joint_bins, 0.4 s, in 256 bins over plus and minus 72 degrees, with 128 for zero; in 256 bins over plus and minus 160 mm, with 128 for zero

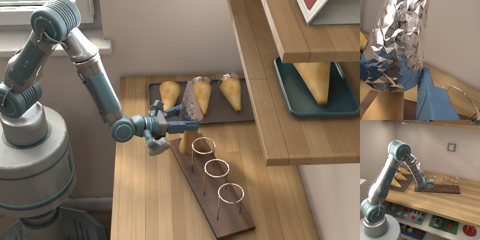R joints 43 27 130 131 62 13, 569 -276 149, 98 0 -21, 2 -100 8, 82. Torso joints 125. Base. Camera 149 -1480 1291, 22 72 -66, 96 -29 0

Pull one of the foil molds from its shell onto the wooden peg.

130 144 125 131 136 119 229 128 128 128 128
